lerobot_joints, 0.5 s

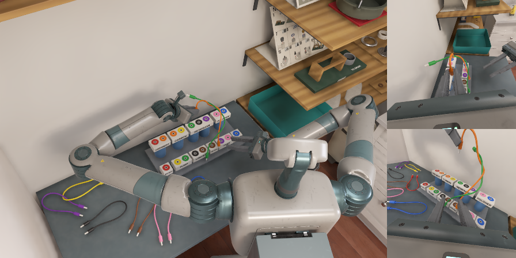R joints 89 29 -128 128 -16 -41 100, 532 54 195, 46 75 -47, 86 -50 4, 39. L joints 78 69 -80 124 74 -41 16, 619 226 329, 55 -55 -62, -71 -71 0, 13. Torso joints 802. Base. Camera -462 338 1559, 62 -6 -78, -6 -100 3
{"right_j1.pos": 89.3, "right_j2.pos": 29.4, "right_j3.pos": -127.7, "right_j4.pos": 127.6, "right_j5.pos": -15.8, "right_j6.pos": -41.0, "right_j7.pos": 100.0, "right_grip.pos": 31, "left_j1.pos": 78.3, "left_j2.pos": 68.6, "left_j3.pos": -80.0, "left_j4.pos": 124.4, "left_j5.pos": 73.5, "left_j6.pos": -41.2, "left_j7.pos": 15.6, "left_grip.pos": 10, "t1.pos": 802.0, "forward.pos": 0.0, "left.pos": 0.0, "turn_left.pos": 0.0}

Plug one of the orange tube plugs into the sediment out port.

{"right_j1.pos": 89.3, "right_j2.pos": 29.7, "right_j3.pos": -127.7, "right_j4.pos": 127.5, "right_j5.pos": -16.0, "right_j6.pos": -40.7, "right_j7.pos": 99.9, "right_grip.pos": 31, "left_j1.pos": 78.3, "left_j2.pos": 68.5, "left_j3.pos": -79.9, "left_j4.pos": 124.4, "left_j5.pos": 73.3, "left_j6.pos": -41.1, "left_j7.pos": 15.8, "left_grip.pos": 0, "t1.pos": 802.0, "forward.pos": 0.0, "left.pos": -0.1, "turn_left.pos": 0.0}
